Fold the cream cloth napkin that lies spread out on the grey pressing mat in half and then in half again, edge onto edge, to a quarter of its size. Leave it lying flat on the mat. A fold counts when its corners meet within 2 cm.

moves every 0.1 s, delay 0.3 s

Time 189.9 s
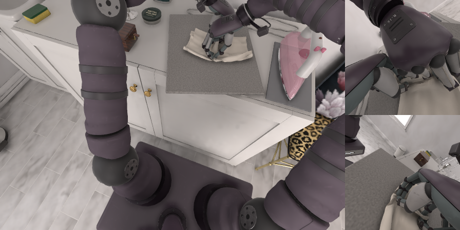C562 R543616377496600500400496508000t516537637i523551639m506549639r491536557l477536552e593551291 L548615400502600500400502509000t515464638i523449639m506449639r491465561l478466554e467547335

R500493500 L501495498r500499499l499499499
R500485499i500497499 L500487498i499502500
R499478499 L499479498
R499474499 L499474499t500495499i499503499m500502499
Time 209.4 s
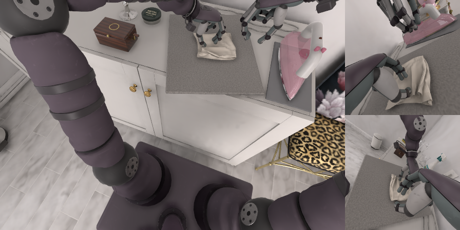C562 R567588368495600502413495549026t515522639i524562640m507563640r491533570l478532562e594537265 L538612388522597508408523469027t516480639i523438641m506437640r491468570l478468563e449532311

L498503488
L499505492
L499500497
L499491499
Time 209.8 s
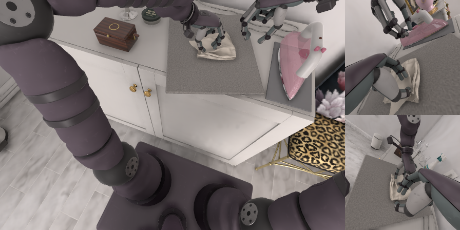C562 R567588368495600502413495549026t515522639i524562640m507563640r491533570l478532562e594537266 L537612382522597508408523469026t515479639i523438641m506437640r491468570l478468563e447531306

L499478504
L499469511
L500465524
L502469532
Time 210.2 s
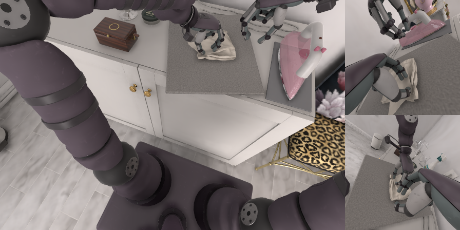C562 R567588368495600502413495549026t515522639i524562640m507563640r491533570l478532562e594537266 L536611382522597507408523469026t515479639i523438641m506437640r491468570l478468563e447530305

L502480525
L501490512
L500496502500500500500
hold
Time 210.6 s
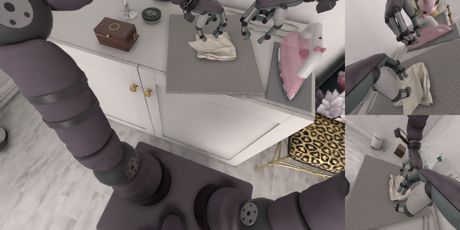C562 R567588368495600502413495549026t515522639i524562640m507563640r491533570l478532562e594537266 L537600390522597507408523469026t515479639i523438641m506437640r491468570l478468563e449532309

hold
L495514506
L491528512
L490535514
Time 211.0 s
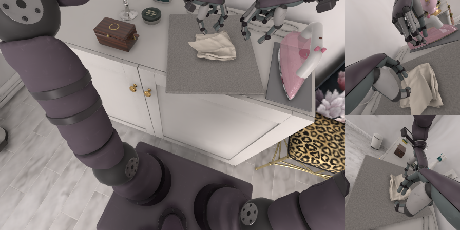C562 R567588368495600502413495549026t515522639i524562640m507563640r491533570l478532562e594537265 L537598392521597507408523469026t515479639i523438641m506437640r491468570l478468563e449532310

L494531512
L497522507
L499515503
L499508500
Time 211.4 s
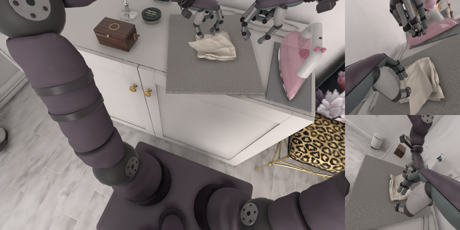C562 R567588368495600502413495549026t515522639i524562640m507563640r491533570l478532562e594537266 L534608396521597507408523469026t515479639i523438641m506437640r491468570l478468563e449534315

L500505500
L502503503
L505501507
L508500509
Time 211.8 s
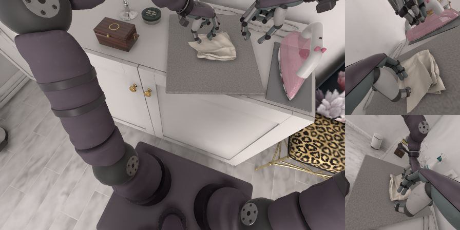C562 R567588368495600502413495549026t515522639i524562640m507563640r491533570l478532562e594537265 L534613398521597507408523469026t515479639i523438641m506437640r491468570l478468563e449535317

L509501511t499500500
L509501510
L508501509t499499501
L506500506
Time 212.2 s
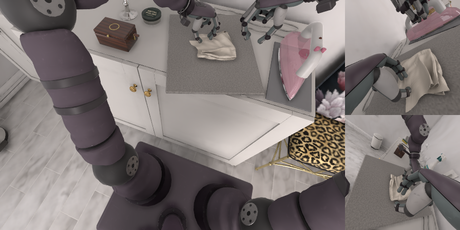C562 R567588368495600502413495549026t515522639i524562640m507563640r491533570l478532562e594537266 L536614400521597507408522469026t516479639i523438641m506437640r491468570l478468563e451537320

Lt498500501
Lt498500500
hold
L500501499
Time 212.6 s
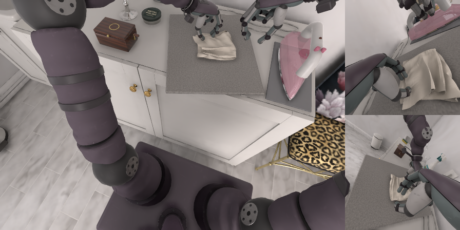C562 R567588368495600502413495549026t515522639i524562640m507563640r491533570l478532562e594537266 L538614403521597507408522469026t516478640i523438641m506437640r491468570l478468563e453538322

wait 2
L503501502
L506501505t498501500
L507501507
L507501506
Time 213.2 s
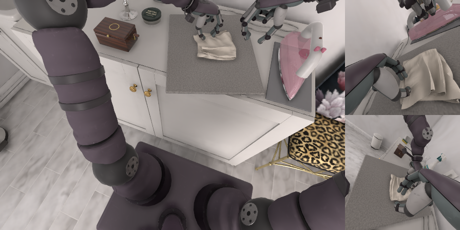C562 R567588368495600502413495549026t515522639i524562640m507563640r491533570l478532562e594537266 L539614404521597507408522469025t515478640i523438641m506437640r491468570l478468563e453538323

L505501504
Lt499500500
hold
hold
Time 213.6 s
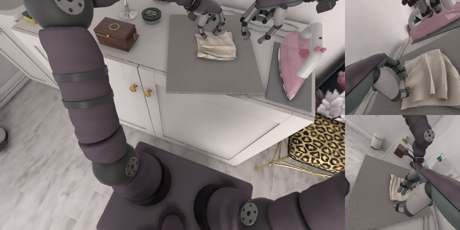C562 R567588368495600502413495549026t515522639i524562640m507563640r491533570l478532562e594537266 L541614406521597507408522469026t514479640i523438641m506437640r491468570l478468563e455539325

Lt500500501
Lt501500500
R495501501500498499500 L497501496
R489503503500495498500 L493501491
R480507506499491496500 L490501487
R473510508499489495500 L489500486
R468513510498487494500 L492500489500506499500
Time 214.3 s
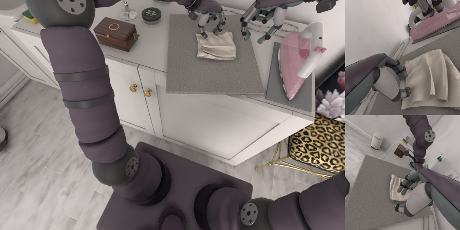C562 R566589368496600502412495548026t515522639i524562640m507563640r491533570l478532562e594537267 L541614406521597507408522469025t514478639i523438641m506437640r491468570l478468563e455539324

R468514510498487494500 L495499493500514498500
R468515510498487494500 L497500496500520497500t501503501
R468515508499486495500 L499499497500522496500
R468516507499486495500 L499499496500522496500t500504501
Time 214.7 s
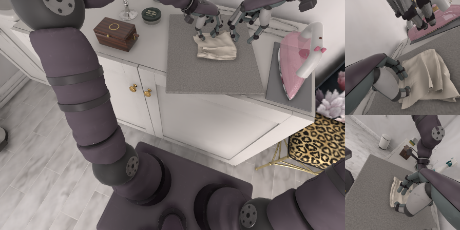C562 R557593371502600500406502535026t515522639i524562640m507563640r491533570l478532562e592540276 L538614402522597507407523473024t515477639i523438641m506437640r491468570l478468563e451539323

R470516507499487494500 L498499496500522496500
R474515506499489495500 L498500497500516497500
R479512504499491496500
R488507502499494498500 Lt501504500
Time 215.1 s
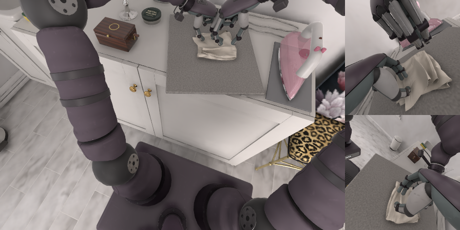C562 R545599375510599499402510516026t515522639i524562640m507563640r491533570l478532562e587544286 L538613400528596500404528502025t515478640i523438641m506437640r491468570l478468563e450544330

R494503500
hold
hold
L500500499500500500500
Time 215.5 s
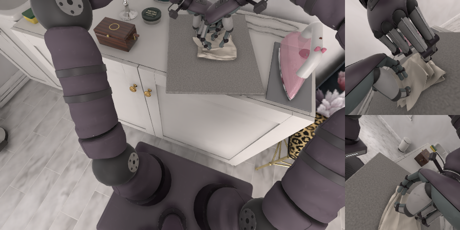C562 R539603376514599499401514508026t515522639i524562640m507563640r491533570l478532562e584546291 L537613400529596497405529509025t515478639i523438641m506437640r491468570l478468563e450546332

hold
R499507499 L500501499
R498516500 L501502499
R497523500
R498524500 Lt501504501
R499520500
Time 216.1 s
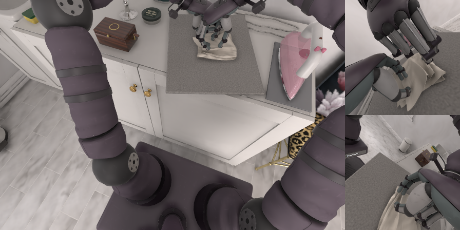C562 R539604376514599499401514508026t515522639i524562640m507563640r491533570l478532562e585546291 L537613400529596497405529509026t515478639i523438641m506437640r491468570l478468563e450546332

R500515500
R500509500 Lt500504501
R500506499 L500502500
L503502502
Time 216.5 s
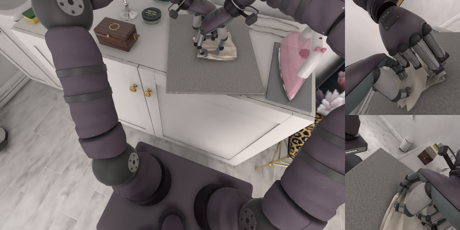C562 R538613377514599499401514508026t515522639i524562640m507563640r491533570l478532562e585548292 L538613400529596497405529509026t515479639i523438641m506437640r491468570l478468563e450546332

R500501499 L506502506t500504501
L508502509
Rm500500501 L508502510t498502501
L508503510t497502501
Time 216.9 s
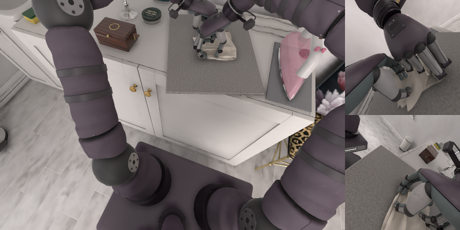C562 R538615377514599499401514508026t515522639i524562640m507562640r491533570l478532562e586548293 L538613401529596497405529509027t517480640i523438641m506437640r491468570l478468563e451547333

L508503509t496502501
R500500499 L506503506
Rm499501501 Lt495502500
Rm499502501 Lt495502500
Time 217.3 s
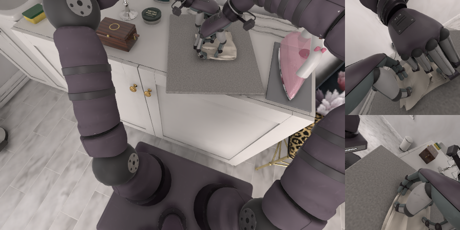C562 R538615377514599499401514508025t515522639i524562640m507562640r491533570l478532562e586548293 L541613404529596497405529509027t518479640i523438641m506437640r491468570l478468563e454549336

Lt495502500
Rm500502501 Lt495502500
hold
Rm501502501
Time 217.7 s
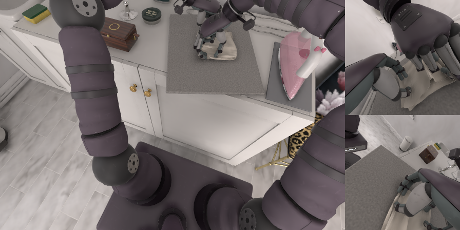C562 R538615377513599499401514508025t515522639i524562640m506562640r491533570l478532562e586548293 L542613405529596497405529509025t515478640i523438641m506437640r491468570l478468563e454550337

Rm501503501
hold
hold
Lt497503500
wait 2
Rm500503501
L500502500
hold
Lt497504501
R500501499 L501502502
L501501504t498504501
R500502499m500503502 L502501506
L502501506
R500501499 L503502505
